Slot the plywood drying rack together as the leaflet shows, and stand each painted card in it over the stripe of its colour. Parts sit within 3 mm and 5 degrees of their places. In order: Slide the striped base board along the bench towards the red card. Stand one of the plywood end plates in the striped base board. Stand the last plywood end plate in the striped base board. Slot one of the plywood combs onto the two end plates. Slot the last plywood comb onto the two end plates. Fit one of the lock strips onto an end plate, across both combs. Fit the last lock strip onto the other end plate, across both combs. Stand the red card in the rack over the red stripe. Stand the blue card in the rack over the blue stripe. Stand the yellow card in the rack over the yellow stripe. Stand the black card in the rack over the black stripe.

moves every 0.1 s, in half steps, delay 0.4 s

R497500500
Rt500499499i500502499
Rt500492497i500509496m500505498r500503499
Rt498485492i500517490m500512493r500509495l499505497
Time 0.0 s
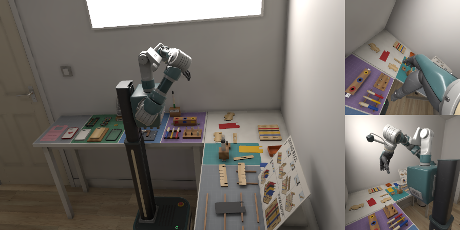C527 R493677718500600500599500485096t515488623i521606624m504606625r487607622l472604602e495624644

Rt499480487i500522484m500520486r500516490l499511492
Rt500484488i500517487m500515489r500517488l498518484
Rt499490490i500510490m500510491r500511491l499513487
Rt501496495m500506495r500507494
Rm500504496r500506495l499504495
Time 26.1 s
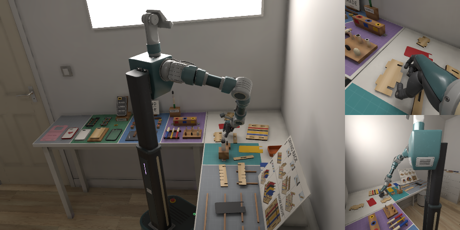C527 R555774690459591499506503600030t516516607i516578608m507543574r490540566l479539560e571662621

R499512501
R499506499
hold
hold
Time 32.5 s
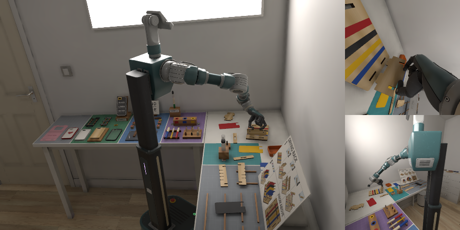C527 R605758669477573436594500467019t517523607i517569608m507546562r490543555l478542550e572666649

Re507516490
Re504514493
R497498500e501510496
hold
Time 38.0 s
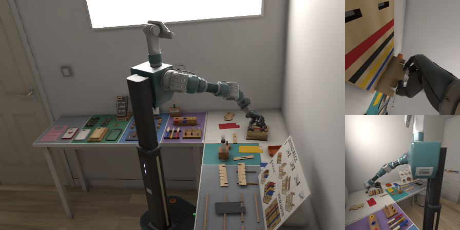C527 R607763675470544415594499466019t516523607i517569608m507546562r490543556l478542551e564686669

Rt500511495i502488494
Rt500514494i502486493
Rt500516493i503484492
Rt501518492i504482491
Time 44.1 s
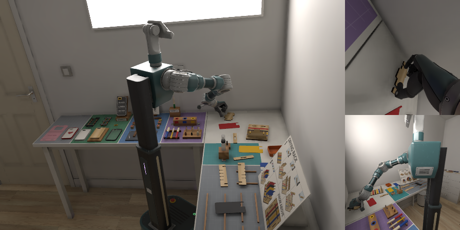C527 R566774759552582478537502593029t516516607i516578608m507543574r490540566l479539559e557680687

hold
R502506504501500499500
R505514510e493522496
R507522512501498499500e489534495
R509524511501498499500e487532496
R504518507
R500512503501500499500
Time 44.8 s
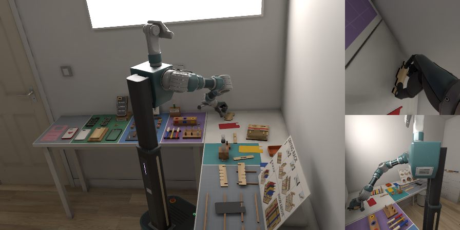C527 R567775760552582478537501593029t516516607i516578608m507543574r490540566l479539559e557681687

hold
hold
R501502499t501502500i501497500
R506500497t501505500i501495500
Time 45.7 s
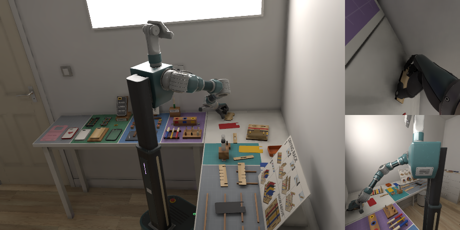C527 R569779762553582479536500593026t516518607i516576608m507543574r490540566l479539559e554687686

R497500500t500500499i501497499
Rt500501499m500500498r500500498l500500499
Rt501505499i501496499l500500498
R497498500t500505499m500500497r500500498
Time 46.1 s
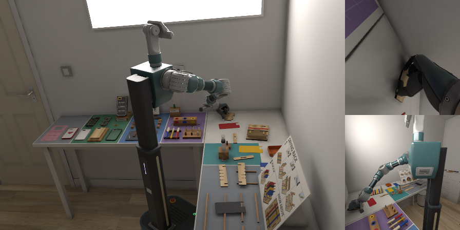C527 R570779761553582479536500593019t517522607i517570608m507543574r490540566l479539559e555687686

Ri500495499r500500498
R497498500t500505498i500494498m500500498l500501499
R497496500t500506498i501493498m500500498r500501498l500501498
Ri501492497m500500497r500501498
Rt500507498m500500497r500500497l501501498
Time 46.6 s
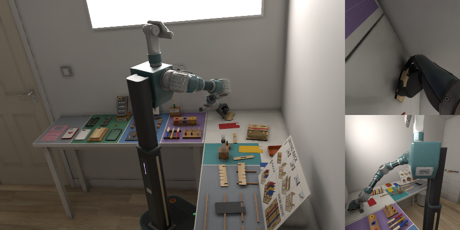C527 R570779761553582479536500593019t517523607i517569608m507543572r490540564l479539558e555687686

R499496499i502491496m500500497r500500497l501501498
Rt501508497i502490496m500500497l500501498
R499496501t501510497i502489496m500500497r499501497l500500498
R497496500
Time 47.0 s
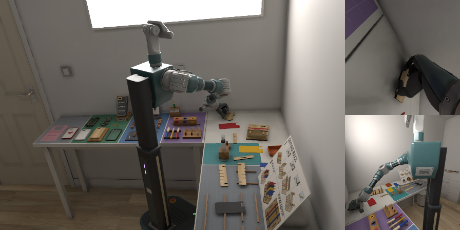C527 R570779761553582479536500593018t517523607i517569608m507543569r490541561l478540556e555686686

R497496500m500501498l500501498
hold
Rt500510496r500501499
hold
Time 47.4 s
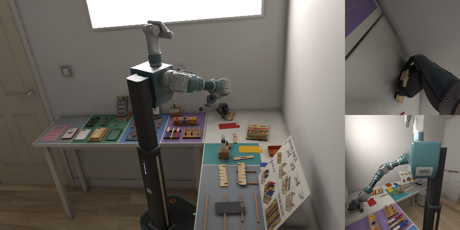C527 R570779761553582479536500593018t517523607i517569608m507543565r490541558l478541553e555686685

R497496500
R499478499501502501500
R504458493503506503500
R523436478514518508500e540460466
R541424462527530512500
R555416453533538514500t500511496i502488495m500501499r500501499
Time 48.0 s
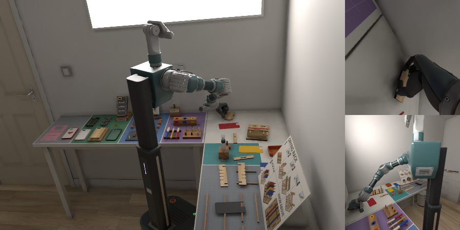C527 R570778761553582479537500593019t517523607i517569609m507544563r490542557l478542551e555686685

R556420449534540516500t500513495i502486494
R556430449536542517500t501515494i503485492e540474417
R558444447536542517500t501517493i503483491e531480420
R559462446537544519500t501519492i503481490e522494424
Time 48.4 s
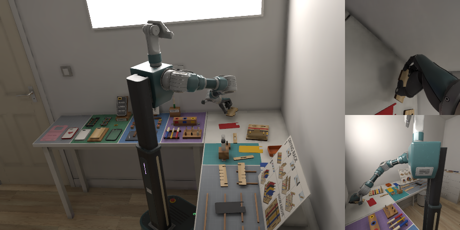C527 R575765756545588483550491586019t517523607i517569609m507544563r490542556l478542551e563679678

R560478444539544517500t502520491i503480489e515504423
R562490443539546517500t501516494i503484492l500500499e509510426
R562496443540546519500t500511496i502488495m500500499e505510431
R560502441540546519500t500510496i502489495e501512435
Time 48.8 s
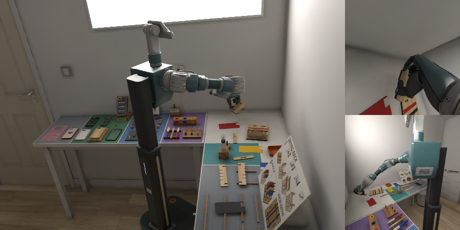C527 R587752746530595496575479563019t517523607i518569608m507545563r490543556l478542551e571674661

R560506441540546519500e498512438
R562512443540546519500m500500501e495514444
R562516443540546519500e493516449
R559522443539546517500e492516456
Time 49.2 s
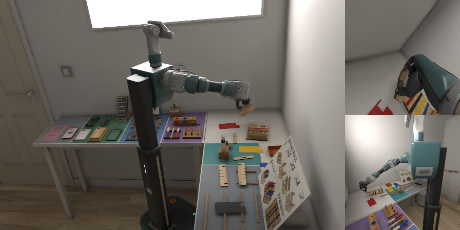C527 R600750735519597515593477529019t517523607i517569608m507545562r490543556l478542551e573675646

R556526446539544517500e490516464
R541532459530532512500
R522534477517520508500
R505524491t500511496i502488495
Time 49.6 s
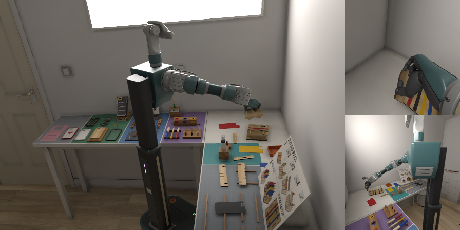C527 R613753724515592537599487491019t517523607i517569608m507545563r490543556l478542550e573678634

R500506500t500510496i502489495
hold
hold
hold
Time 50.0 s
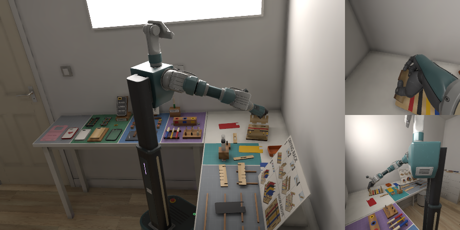C527 R620760717517585550595499470019t517523607i517569608m507545563r490543556l478542550e571681629

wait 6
R496500502503500500500
R496506502506500500500
R496514499508500497500
R494518497510500498500
R493516499507500498500
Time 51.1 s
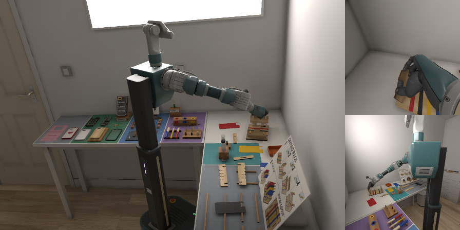C527 R621760717517585550595499470019t517523607i517569608m507545563r490543556l478542550e571682629

R497510500
hold
R499502501
hold
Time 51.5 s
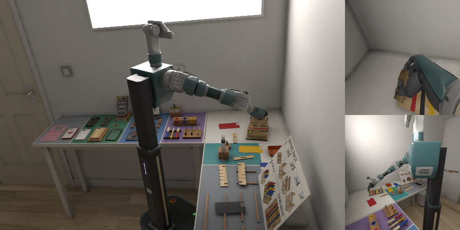C527 R620763717517582554595499470019t517523607i517569608m507545563r490543556l478542550e570684628

hold
R497498500
hold
hold
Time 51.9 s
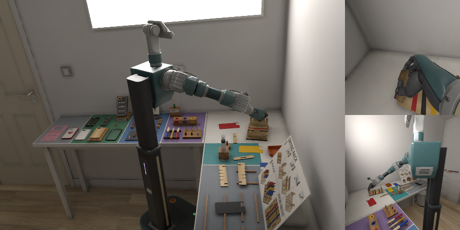C527 R620764717518582555595499470019t517523607i517569608m507545563r490543556l478542550e569685628

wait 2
R497498500503500500500
R497496497504500498500
R497496494508500497500
R496496493511500497500
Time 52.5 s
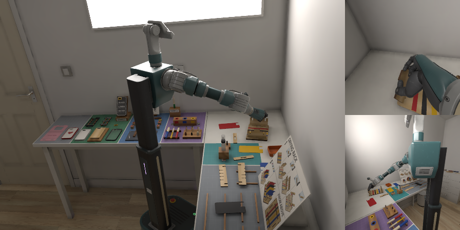C527 R620765718518582555595499470019t517523607i517569608m507545563r490543556l478542550e569685629

R496498493514500497500
R496498493515500495500
R497498492515500495500
R495498490515500495500e487520476
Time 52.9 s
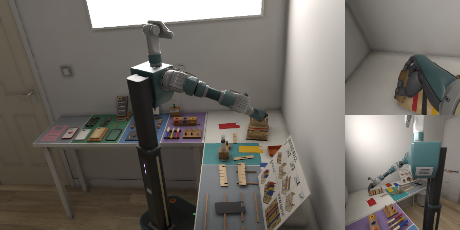C527 R620764717519579558595500470019t517523607i517569608m507545563r490543556l478542550e569686627

R494498492517500494500e484524476
R494498492517500494500e482524478
R494498492515500492500e482520481
R495500490514500494500e482522481
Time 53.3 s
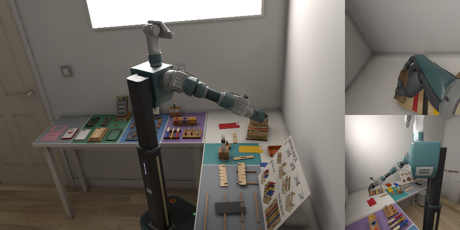C527 R620764716521572566595500470019t517523607i517569608m507545563r490543556l478542550e567688624

R494502492515500495500e478528482
R494504492515500495500e474536484
R493506493515500495500t499511496i502488495e465544481
R494508492513500495500t499513495i502486494e457550482
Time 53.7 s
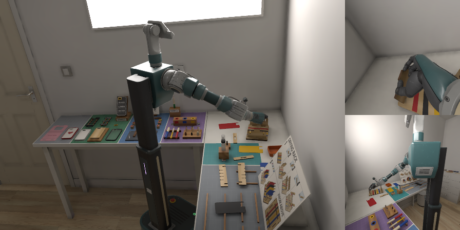C527 R619763714524563574595499470019t517523607i517569608m507545563r490543556l478542550e564692619

R495508490508500497500t499515494i502484492e461544486
R497510492506500497500t499517493i503483491e470532491
Rt500516494i503484492
Rt500517493i503483491
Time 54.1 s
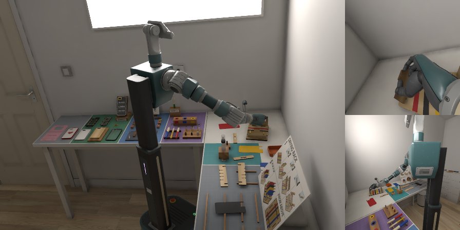C527 R619763713525554580595500470019t518523607i517569608m507545563r490543556l478542550e559698615

R497496500t500516493i503484492
Rt499511496i502488495m500500499
Rt499510496i502489495
hold
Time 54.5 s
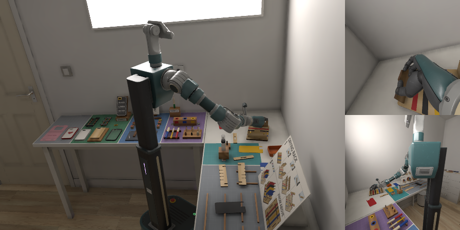C527 R618765712526551582595499470019t517523608i517568608m507545563r490543556l478542550e553705613

Rt500511496i502488495
Rt500513495i503486494m500500501
Rt500512495i502487494
Rt500510496i502489495
Rt500512495i502487494
Rt500506497i501493497
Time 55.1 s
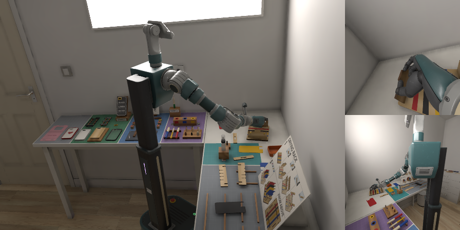C527 R618765712526551582595499470019t517523608i517568608m507545562r490543556l478542550e553705613

Rt500501500i500499500
Rt500499500i500501500
Rt500498500i500502500
Rt500497500i500503500
Rt500496500i500503500
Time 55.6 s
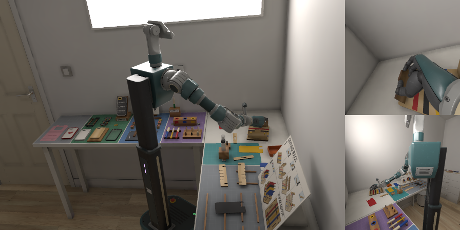C527 R618765712526551582595499470019t517523608i517569608m507545563r490543556l478542550e553705613

Rt499493501i499508500m500499504r500499502l500499501
Rt499496499i499507499m500499506r500498506l501498505
Rm500500506r500498505l501498504
Rt500500499m500500506r500499507l501498506
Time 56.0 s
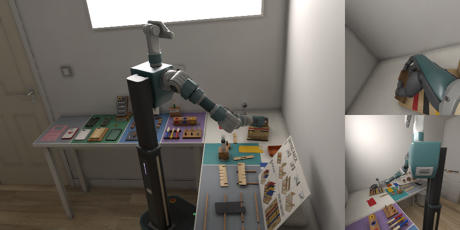C527 R618765712526551582595499470023t516520608i517571608m507545563r490543556l478542550e553705613

R496496499m500499505r500499505l500500503
R496490496m500499504l500500503
R496482493r500500502e494500486
R494472489r500500501l500500502e488500478
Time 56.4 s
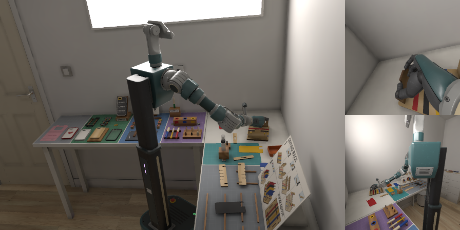C527 R618765712526551582595499470030t516516607i516578608m507545569r490541561l478540555e553705613

R491470486e489498476
R494472489l501500501e494496480
R497484494e495500487
R497492497l501499500
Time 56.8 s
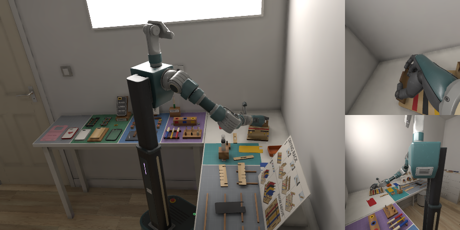C527 R618763711526551582595499470030t516516607i516578608m507544574r490540565l478540558e553705612

hold
hold
hold
hold
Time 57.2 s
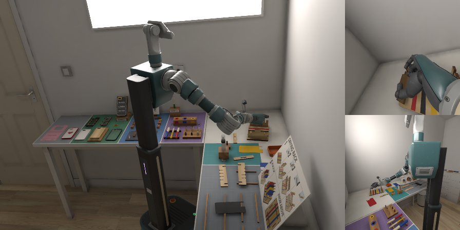C527 R617758709526551582595499470030t516516607i516578608m507544574r490540566l479540559e551704608

hold
hold
hold
hold
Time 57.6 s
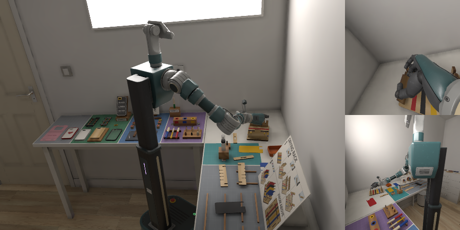C527 R617758709526551582595499470030t516516607i516578608m507544574r490540566l479539559e551704608

R494480495e500492489
R490462482496500502500e499482472
R477458448487498502500e491466442
R462468418479496505500e488448420
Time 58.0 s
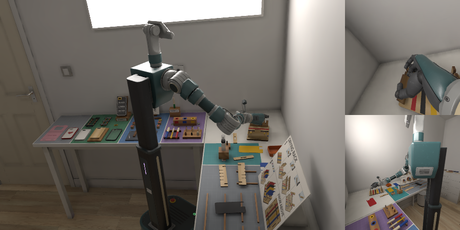C527 R617758709526551582595499470030t516516607i516578608m507544574r490540566l479539559e551704608

R454472400476496505500
R453476398475496506500
R454478397473496505500
R451482397472496507500
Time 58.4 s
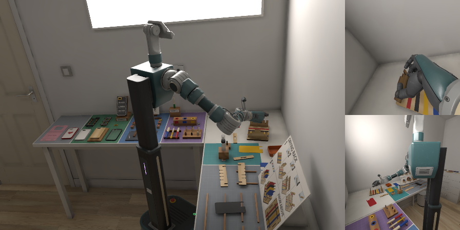C527 R615752702525556579596499471030t516516607i516578608m507544574r490540566l479539559e550701602

R451484397473496508500
R453488398475496506500
R457492408476496505500e528354520
R462494415478496506500e510388515
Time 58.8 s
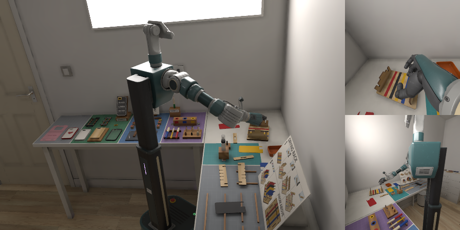C527 R605748680520570568596498473030t516516607i516578608m507544574r490540566l479539559e550681586

R465494412478498506500e490416499
R459494401476498505500e478428491
R453500395475496506500e474436490
R454502394475496506500e473444488
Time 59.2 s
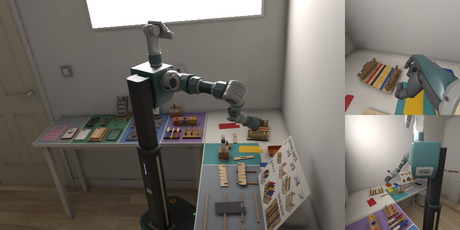C527 R596746660515582555597498477030t516516607i516578608m507544574r490540566l479539559e556650584

R456510398475496506500e471462484
R456518401473496505500e471478478
R456528404475496506500e474492478
R457536405475498506500e487504488
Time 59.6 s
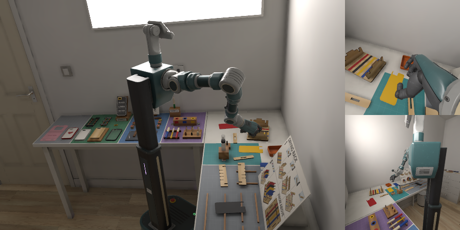C527 R588746639510591541598499479030t516516607i516578608m507544574r490540566l479539559e553634584

R459544407475498506500e498514496
R459552409475496506500
R460558411476496505500
R460560411476498505500
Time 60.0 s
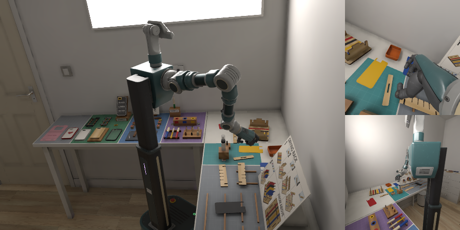C527 R579750618505597525598499482030t516516607i516578608m507544574r490540566l479539559e547629580

R465558423479498505500
R474554446485498505500
R483542471
R493522490
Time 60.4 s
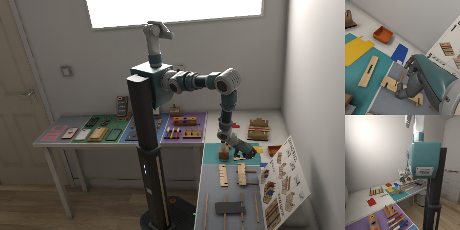C527 R570761599501600508599500485030t516516607i516578608m507544574r490540566l479539559e548633579

hold
hold
R499498501
hold
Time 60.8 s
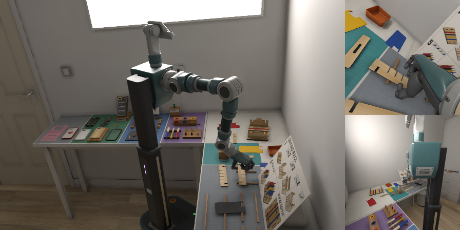C527 R566771588498600500599502486030t516516607i516578608m507544574r490540566l479539559e550642579

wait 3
R497506500497500500500
R497514500
R496524502
R494530500500502500500
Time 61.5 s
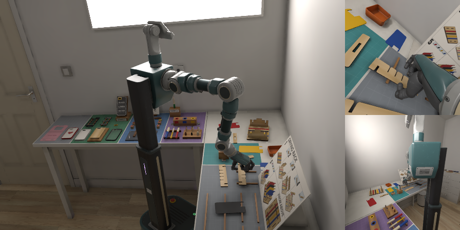C527 R566771588498600500599502486030t516516607i516578608m507544574r490540566l479539559e551643579

R496526499
R497514500
R499504501499500499500
hold
